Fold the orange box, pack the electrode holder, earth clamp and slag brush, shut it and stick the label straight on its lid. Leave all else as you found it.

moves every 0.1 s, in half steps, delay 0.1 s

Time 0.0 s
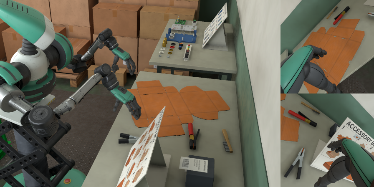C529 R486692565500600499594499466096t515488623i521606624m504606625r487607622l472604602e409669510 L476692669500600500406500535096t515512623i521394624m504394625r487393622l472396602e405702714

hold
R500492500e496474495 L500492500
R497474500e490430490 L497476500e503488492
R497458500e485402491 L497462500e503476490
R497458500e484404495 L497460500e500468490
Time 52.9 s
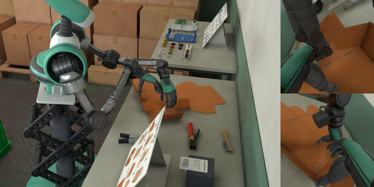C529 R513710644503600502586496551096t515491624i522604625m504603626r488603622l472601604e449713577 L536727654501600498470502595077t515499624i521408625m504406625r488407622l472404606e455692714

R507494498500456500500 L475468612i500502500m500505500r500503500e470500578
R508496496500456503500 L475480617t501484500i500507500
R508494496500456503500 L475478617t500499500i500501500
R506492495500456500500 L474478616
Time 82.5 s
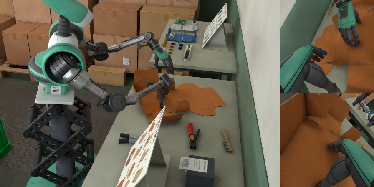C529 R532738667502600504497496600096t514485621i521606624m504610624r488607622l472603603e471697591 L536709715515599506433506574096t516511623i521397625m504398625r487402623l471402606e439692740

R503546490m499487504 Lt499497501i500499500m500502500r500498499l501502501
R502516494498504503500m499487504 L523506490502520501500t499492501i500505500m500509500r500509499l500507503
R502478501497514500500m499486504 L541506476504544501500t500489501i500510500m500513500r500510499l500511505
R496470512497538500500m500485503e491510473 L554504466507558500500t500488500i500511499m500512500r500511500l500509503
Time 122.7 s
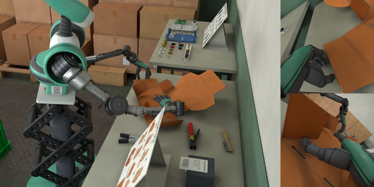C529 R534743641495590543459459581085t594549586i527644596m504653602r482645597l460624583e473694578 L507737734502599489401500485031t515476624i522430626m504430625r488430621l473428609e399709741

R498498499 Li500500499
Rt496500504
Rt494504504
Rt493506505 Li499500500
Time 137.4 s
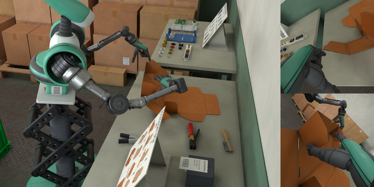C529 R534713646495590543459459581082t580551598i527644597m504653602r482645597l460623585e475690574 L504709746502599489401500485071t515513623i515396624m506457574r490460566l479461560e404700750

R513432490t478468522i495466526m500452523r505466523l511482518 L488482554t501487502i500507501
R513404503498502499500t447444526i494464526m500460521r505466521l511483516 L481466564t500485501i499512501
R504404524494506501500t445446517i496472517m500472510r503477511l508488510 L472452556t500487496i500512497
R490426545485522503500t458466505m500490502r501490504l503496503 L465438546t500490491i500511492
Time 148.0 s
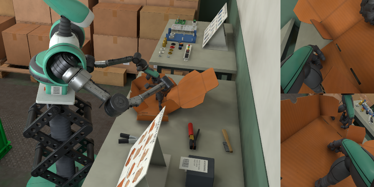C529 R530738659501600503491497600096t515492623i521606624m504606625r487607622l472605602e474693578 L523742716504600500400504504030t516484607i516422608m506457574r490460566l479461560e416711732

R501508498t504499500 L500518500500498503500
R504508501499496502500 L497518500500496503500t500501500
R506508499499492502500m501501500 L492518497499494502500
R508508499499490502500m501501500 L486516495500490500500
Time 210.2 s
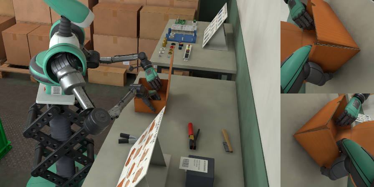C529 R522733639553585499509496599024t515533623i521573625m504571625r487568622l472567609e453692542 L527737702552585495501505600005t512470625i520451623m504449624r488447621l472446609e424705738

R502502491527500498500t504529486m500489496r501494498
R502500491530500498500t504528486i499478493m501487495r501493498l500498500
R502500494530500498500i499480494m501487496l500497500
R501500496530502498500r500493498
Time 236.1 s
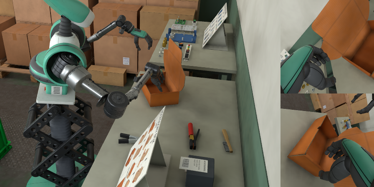C529 R529710659544588516479493597047t515516624i521578626m504577626r488578621l473580609e474679556 L505680736522597506403522508047t515484624i521422625m504422625r488422622l472420609e406687760

L469452521481448508500
L479468514488466506500
hold
hold
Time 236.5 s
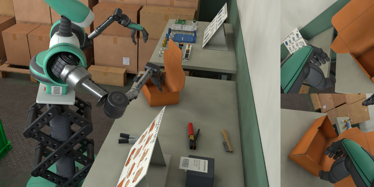C529 R529709659544588516479493597047t515516624i521578626m504577626r488578621l473580609e474679556 L500673739518598503404518481047t515484624i521422625m504422625r488422622l472420609e408684761

hold
hold
R500498500 L498498499
Re507502498 Le510506503
R500496500e511508496 L500496500e518512506
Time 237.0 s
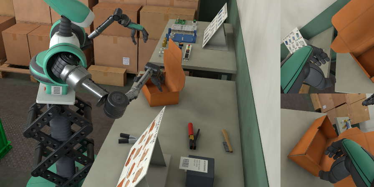C529 R529709659544588516479493597047t515516624i521578626m504577626r488578621l473580609e475679556 L500673739518598503403518481047t515484624i521422625m504422625r488422622l472420609e408684761

Re512520497 Le522516507
Re514524498 Le524514508
Re517528498 Le527518511
Re520530497 L498496499e531520512
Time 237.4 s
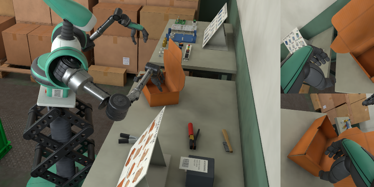C529 R529709659544588516479493597047t515516624i521578626m504577626r488578621l473580609e478684555 L500673739518598503403518481047t515484624i521422625m504422625r488422622l472420609e413688763

Re520534500 Le534520511
Re522534501 Le534520511
Re522534501 L500498500e533520510
R500498500e522532501 Le533518510
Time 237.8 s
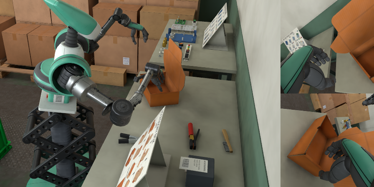C529 R529709659544588516479493597047t515516624i521578626m504577626r488578621l473580609e482691555 L500673739518598503403518481047t515484624i521422625m504422625r488422622l472420609e420692765

Re520528503 L500498500e530516508
R500500500e518526503 L500500500e526514505
R500498500e515520504 L500500500e520512503
R499502502e510516503 Le513508503
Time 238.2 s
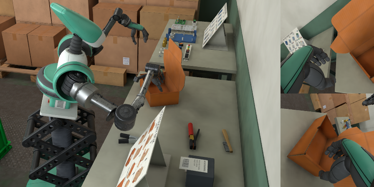C529 R529709659544588516479493597047t515516624i521578626m504577626r488578621l473580609e485696556 L500673739518598503403518481047t515484624i521422625m504422625r488422622l472420609e425695767

Re506508502
hold
hold
hold
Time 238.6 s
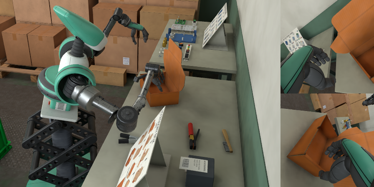C529 R529709659544588516479493597047t515516624i521578626m504577626r488578621l473580609e486697556 L500673739518598503403518481047t515484624i521422625m504422625r488422622l472420609e426696767

R518500463499528502500t500495500i500504500m500505500r500505500l500504500
R537500430499554502500t500490500i500510500m500511500r500510500l500510500
R547498410502568501500t500485500i500515500m500515500r500515500l500511499
R547498410502568501500t500488500m500512500r500512500l500508498
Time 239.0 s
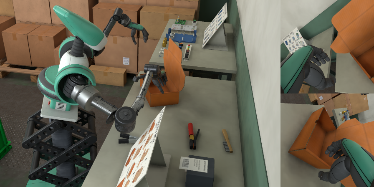C529 R534709650546589505503493600060t515510625i521584626m504584626r488585622l473588609e482696549 L500673739518598503403518481047t515484624i521422625m504422625r488422622l472420609e426696767

R546498411500568503500l500505498
R546500414500566503500
R547498413499566502500
R548498411499568502500
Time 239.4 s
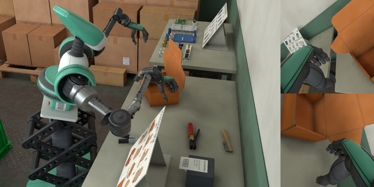C529 R543709631542590485548492587078t515500625i521593626m504594626r488594622l473593608e478694543 L500673739518598503403518481047t515484624i521422625m504422625r488422622l472420609e426696767

R550496412499568502500
R550498412499568502500
R550498412499568502500
R550498409499568502500
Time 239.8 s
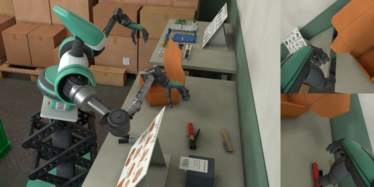C529 R553709612529590468584492554079t515500625i521593626m504594626r488594622l473593608e479693544 L500673739518598503403518481047t515484624i521422625m504422625r488422622l472420609e426696767

R550498409499566502500e515488514
R551498411499566502500
R552498409500566503500
R548498415500564503500
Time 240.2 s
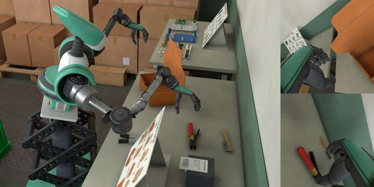C529 R563708593510591460599494510079t515500625i521593626m504594626r488594622l473593608e482691547 L500673739518598503403518481047t515484624i521422625m504422625r488422622l472420609e426696767

R530498445500540500500
R510500480498516499500
hold
hold
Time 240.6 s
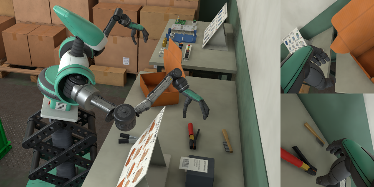C529 R567708583499591459599494485079t515500625i521593626m504594626r488594622l473593608e484691550 L500673739518598503403518481047t515484624i521422625m504422625r488422622l472420609e426696767

hold
hold
R500536503500498500500t500504500i500496500m500496500r500495500l500497501
R501572506500496500500
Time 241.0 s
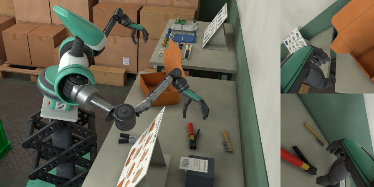C529 R567710583500591459599494486077t515500625i521593626m504593626r488594622l473592608e484692550 L500673739518598503403518481047t515484624i521422625m504422625r488422622l472420609e426696767

R501594506t500504500i500496500m500496500r500495500
R502590504500496500500t500501500i500500499m500500499l499501500e488524493
R500580503500496500500t500509500i500496500m500498499
R500568503t500501500i500498500m500498500r500499500
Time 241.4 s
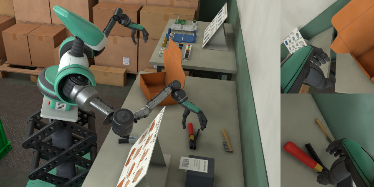C529 R568729584500591459599495488069t515505625i521589625m504590625r488589622l473589609e481697549 L500674739518598503403518481047t515484624i521422625m504422625r488422622l472420609e426696767

R499556502t500506500i500495500m500497500
R499544502t500498500i500501500m500499500
R498526499i500501500
hold
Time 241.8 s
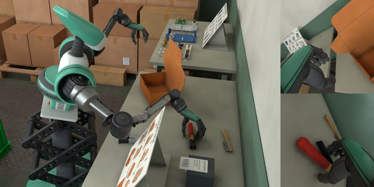C529 R568738585501591459599494489064t514508624i521587625m504587625r488588622l472590609e480700549 L500673739518598503403518481047t515484624i521422625m504422625r488422622l472420609e426696767

hold
Rt502497500
Rt502501500i500497500m500497500r500497500l500498500
R498504499t502504500i500495500m500495500r500495500l500496500
Ri500495500r500495500l500496500
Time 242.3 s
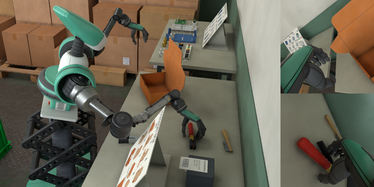C529 R568738585500591459599495489062t513508624i521585625m504585625r488586622l473587609e480701549 L500674739518598503403518481047t515484624i521422625m504422625r488422622l472420609e426696767

Rt502504500i500495500m500495500r500495500l500495500
Rt502505500i500495500m500495500r500495500l500495500
Ri500495500m500495500r500495500l500495500
Rt502505500i500499500m500495500r500495500l500495500
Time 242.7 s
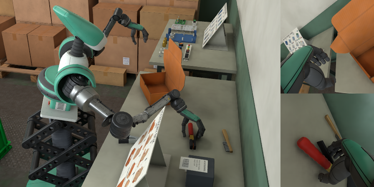C529 R568738585500591459599495489054t513511624i521581625m504579625r488580622l473581609e480701549 L500673739518598503403518481047t515484624i521422625m504422625r488422622l472420609e426696767

Rt502505500m500495500r500495500l500495500
Rt502505500i500501500m500495500r500495500l500495500
Rt502505500m500501500r500495500l500495500
Rt502505500r500495500l500495500
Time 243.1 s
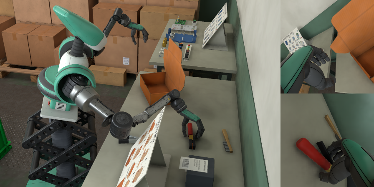C529 R568738585500591459599494489050t513513624i521581625m504575625r488573622l472575609e480701549 L500673739518598503403518481047t515484624i521422625m504422625r488422622l472420609e426696767

Rt502505500r500495500l500495500
Rt502505500r500495500l500495500
Rt502505500r500499500l500495500
Rt502505500r500501500l500495500
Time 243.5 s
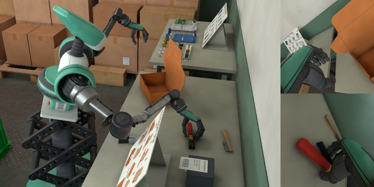C529 R568738585501591459599494489048t513516624i521581625m504578625r488569622l472569609e480701549 L500673739518598503403518481047t515484624i521422625m504422625r488422622l472420609e426696767

Rt502505500l500495500
Rt502505500l500495500
Rt502505500l500495500
Rt502505500l500495500
